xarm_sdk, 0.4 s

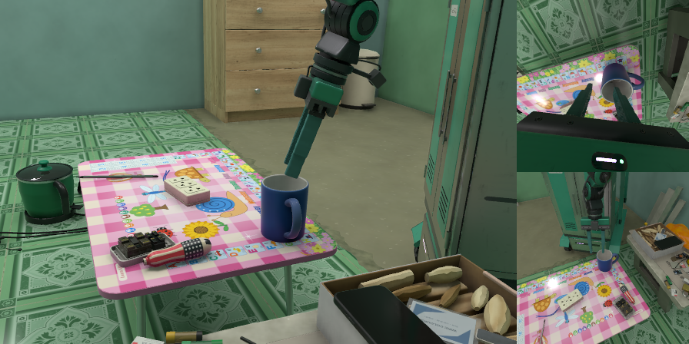R 635 176 413, 30 6 -95, -19 98 0, 50. Camera 522 986 700, 20 -92 -35, -97 -22 3
arm.set_servo_cartesian([634.8, 175.7, 412.9, 179.9, 17.8, -169.1])
arm.set_gripper_position(335)

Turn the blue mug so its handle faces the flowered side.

arm.set_servo_cartesian([638.0, 177.0, 403.1, 179.9, 17.8, -169.1])
